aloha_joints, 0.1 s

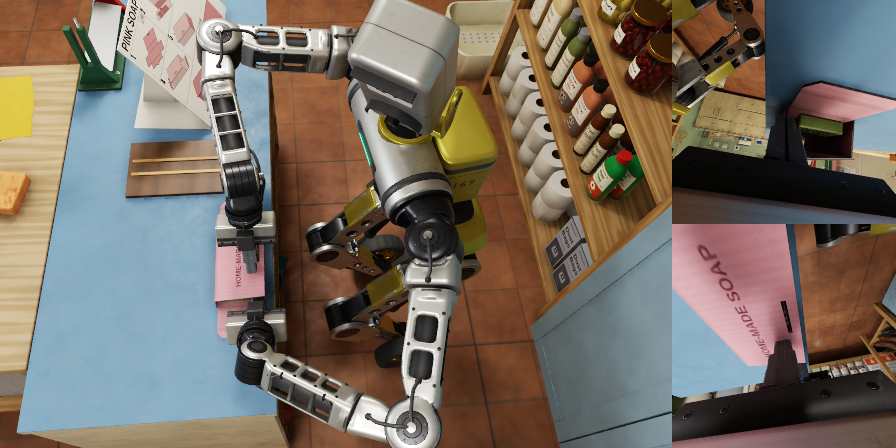R joints 100 12 -99 105 -88 57 14, 366 106 79, 7 42 -91, -99 17 0, 0. L joints 67 69 -82 110 127 -59 103, 365 163 29, -12 -76 -64, 99 -17 1, 1. Torso joints 309. Base. Camera 340 567 1121, -14 -44 -89, -97 24 3
[1.172, 1.205, -1.434, 1.918, 2.215, -1.031, 1.800, 0.01, 1.741, 0.214, -1.724, 1.837, -1.535, 0.987, 0.237, 0.00, 0.309, 0.000, 0.000, 0.000]

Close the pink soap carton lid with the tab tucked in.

[1.170, 1.202, -1.438, 1.915, 2.213, -1.030, 1.802, 0.00, 1.733, 0.213, -1.729, 1.819, -1.534, 0.987, 0.220, 0.00, 0.308, 0.000, 0.000, 0.000]
